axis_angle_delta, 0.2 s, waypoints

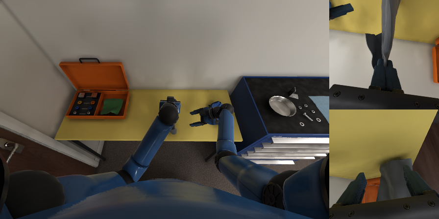R 535 -184 88, 9 75 -66, -99 12 0, 79. L 527 -33 293, 75 -8 -66, 10 99 0, 6. Base. Head 0 57. Camera 100 0 887, 54 0 -84, 0 -100 0

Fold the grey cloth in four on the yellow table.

right position: 0.0 0.1 0.0; rotation: -0.46 0.89 -0.06 0.3
left position: 0.7 1.2 -1.1; rotation: 0.56 0.15 -0.82 0.4; gripper: 0.3
base: 0.0 0.0 0.0
